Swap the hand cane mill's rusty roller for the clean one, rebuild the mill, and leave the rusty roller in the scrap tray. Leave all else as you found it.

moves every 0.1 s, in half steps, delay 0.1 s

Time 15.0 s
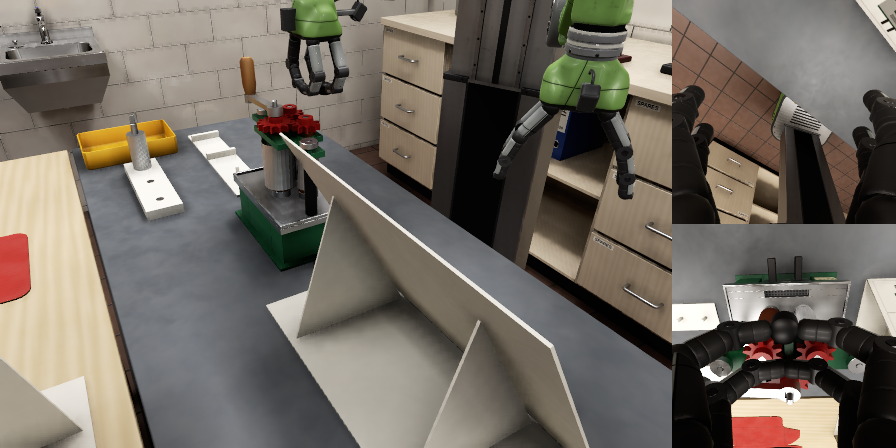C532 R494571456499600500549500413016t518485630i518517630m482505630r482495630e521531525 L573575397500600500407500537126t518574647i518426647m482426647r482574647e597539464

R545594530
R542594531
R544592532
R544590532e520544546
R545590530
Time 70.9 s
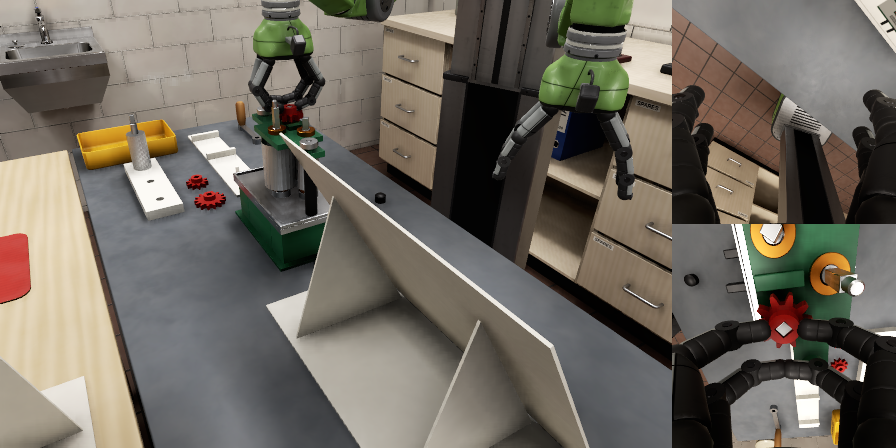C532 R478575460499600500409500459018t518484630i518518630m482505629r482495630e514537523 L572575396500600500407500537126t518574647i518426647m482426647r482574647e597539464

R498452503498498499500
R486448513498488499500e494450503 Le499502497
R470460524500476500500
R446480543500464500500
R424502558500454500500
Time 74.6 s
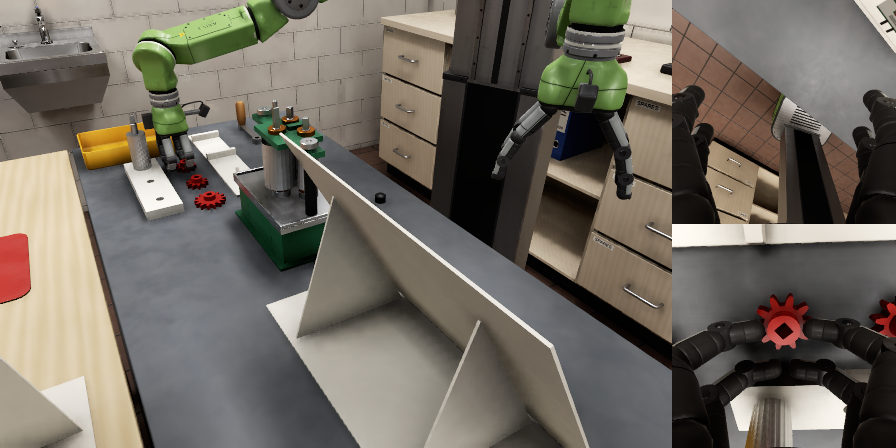C532 R408626510500600500549500413030t518477631i518523631m482513630r482487630e477537535 L572575396500600500407500537126t518574647i518426647m482426647r482574647e597539464

Rt500494501i500497500m500505500
Rt500499500
Rt500503500
hold
R502494501
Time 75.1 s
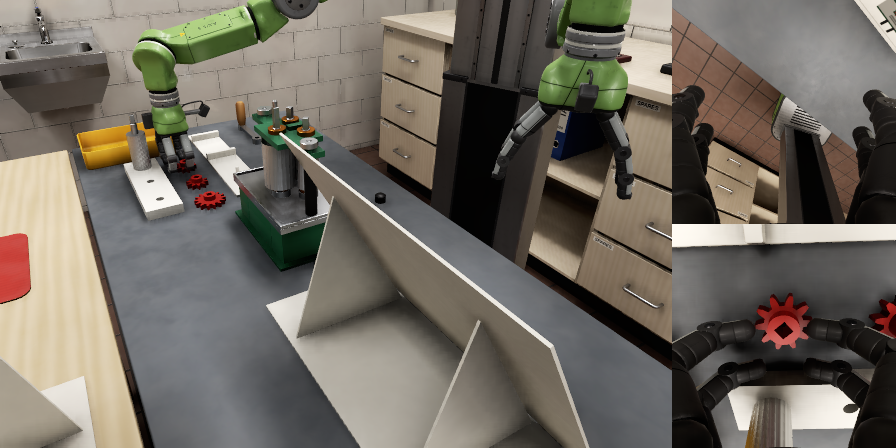C532 R408626510500600500549500413036t518473631i518524631m482524630r482476631e477537535 L572575396500600500407500537126t518574647i518426647m482426647r482574647e597539464

R502480501
R502464501
R503452502
R504446500
R503450502
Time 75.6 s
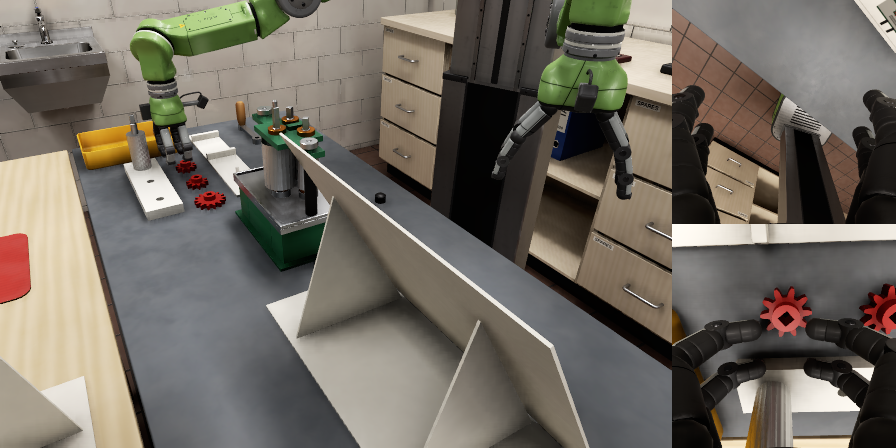C532 R408619510500600500549500413032t518476631i518524631m482524630r482476631e479536536 L572575396500600500407500537126t518574647i518426647m482426647r482574647e597539464

R502460501
R502478501
hold
hold
R502498501
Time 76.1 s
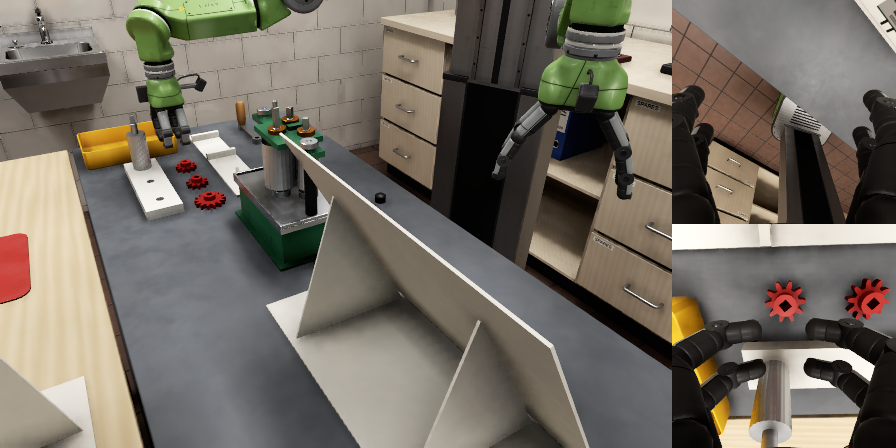C532 R408611510500600500549500413032t518476631i518524631m482524630r482476631e480534536 L572575396500600500407500537126t518574647i518426647m482426647r482574647e597539464

hold
hold
hold
R504498500
hold
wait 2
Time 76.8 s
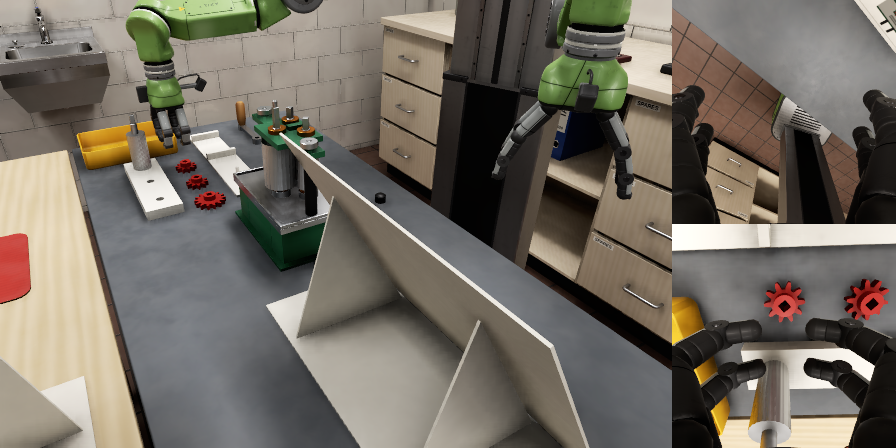C532 R408611510500600500549500413032t518476631i518524631m482524630r482476631e480534536 L572575396500600500407500537126t518574647i518426647m482426647r482574647e597539464

Rt500498502i500502502m500502502r500498502
Rt500489509i500512510m500512510r500487510
Rt500473516i500530517m500531517r500469517
Rt500457513i500538514m500539514r500461514
Rt500466507i500534507m500534507r500466507
Rt500480501
Rt500490499i500512499m500511499r500488499
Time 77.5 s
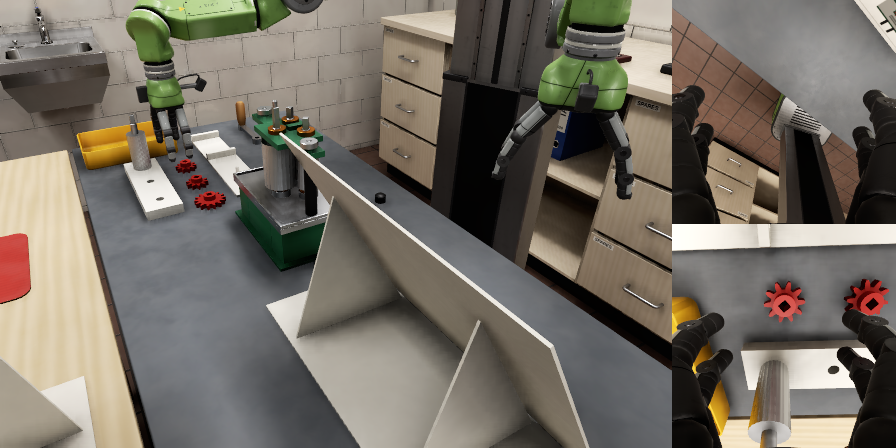C532 R408611510500600500549500413110t518436648i518562648m482563648r482438648e480534536 L572575396500600500407500537126t518574647i518426647m482426647r482574647e597539464

Rt500494499i500506499
Rr500497499
hold
R513488493500508500500t500510500i500494500m500495500r500506500
R530474480500524500500t500513500i500489500m500489500r500511500
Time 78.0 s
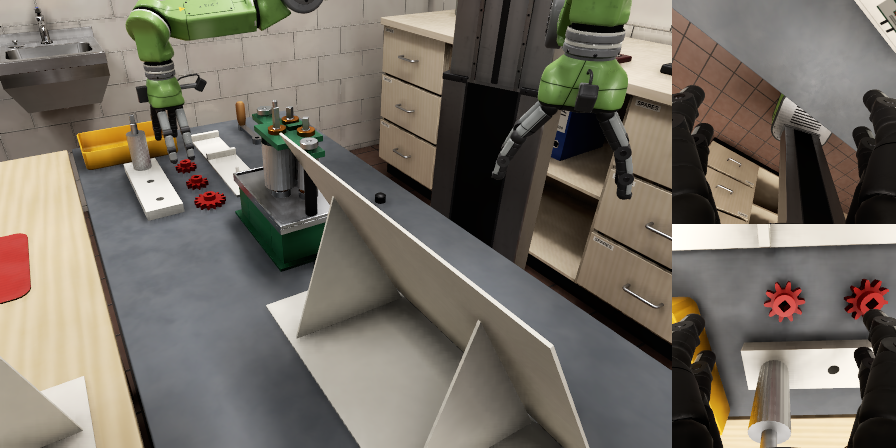C532 R409611510500600500549500413126t518426647i518574647m482574647r482427647e481535536 L572575396500600500407500537126t518574647i518426647m482426647r482574647e597539464

R550458464500544500500i500489500m500489500r500511500
R569444451500558500500t500508499i500490499m500490499r500511499
R577436445500566500500t500506500i500490500m500490500r500511500
R578434443501568498500t500505500i500490500m500489500r500511500
R578436443501568498500t500505500i500489500m500488500r500512500
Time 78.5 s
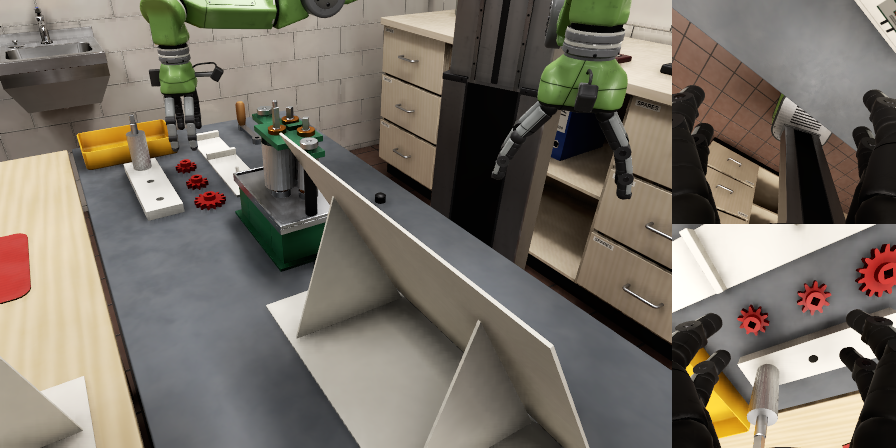C532 R422600500499600500510500401100t518442646i518558647m482558647r482442647e492537535 L572575396500600500407500537126t518574647i518426647m482426647r482574647e597539464

R576436442499568497500t500506500i500489500m500489500r500511500
R578436443499570497500t500507500i500489500m500489500r500511500
R577436445499570497500t500508500i500489500m500488500r500512500
R578436443501568498500t500508500i500489500m500488500r500512500
R578436443499568497500t500508500i500488500m500488500r500512500
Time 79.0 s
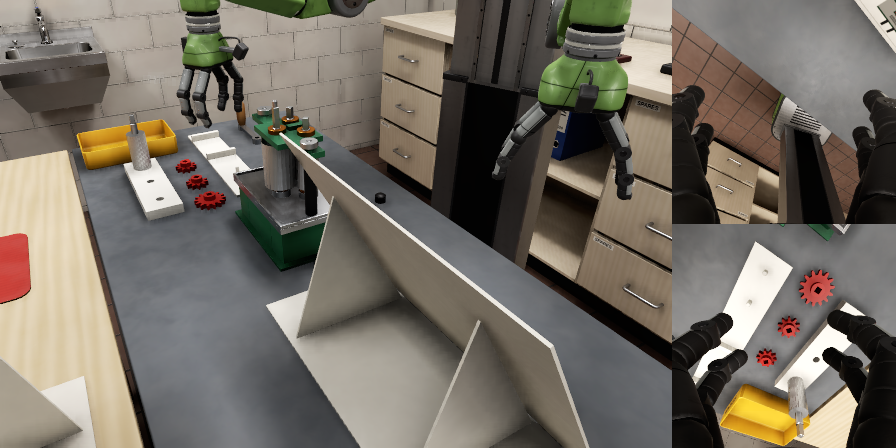C532 R442583485499600500450499414075t518451647i518543647m482542647r482459647e502536532 L572575396500600500407500537126t518574647i518426647m482426647r482574647e597539464

R579440441499570497500t500508500i500488500m500488500r500512500
R583450439499570497500t500510500i500489500m500495500r500505500
R575464444501564498500t500512500i500494500m500494500r500506500
R562482455501550498500t500512500i500496500
R542494471499532497500t500502500i500495499m500495499r500505499
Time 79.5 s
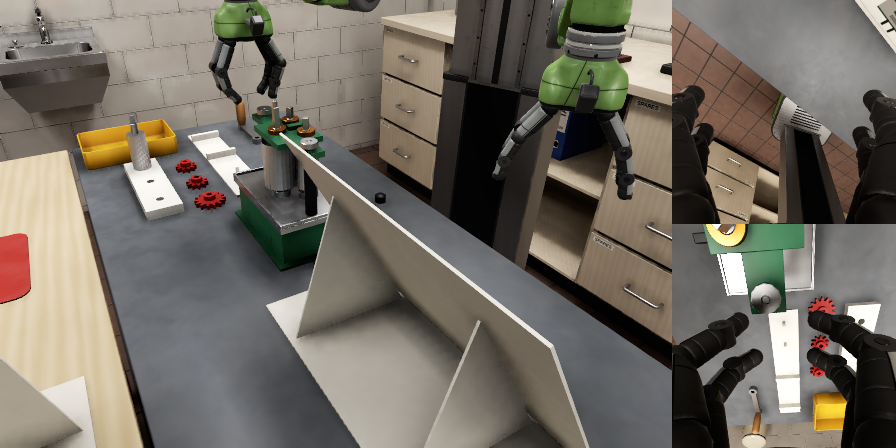C532 R462569469499600500409499459045t518466647i518527647m482529647r482472647e508533526 L572575396500600500407500537126t518574647i518426647m482426647r482574647e597539464

R520498488498514499500t500507498i500486496m500486496r500514496
Rt500504500i500499500m500499500r500501500
Rt500508499i500492498m500492498r500508498
Rt500501501i500507502m500506502r500493502
Ri500505501
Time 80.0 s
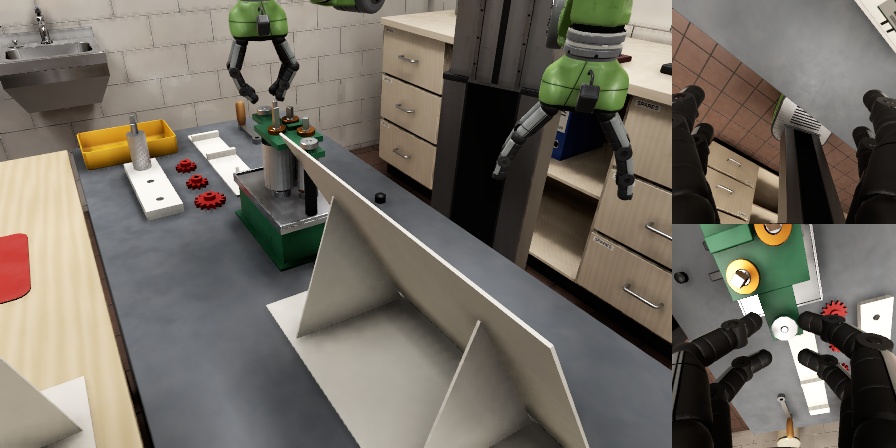C532 R468569465500600500404500473026t518477646i518519645m482519645r482481645e510533524 L572575396500600500407500537126t518574647i518426647m482426647r482574647e597539464

hold
R499500502
hold
hold
hold
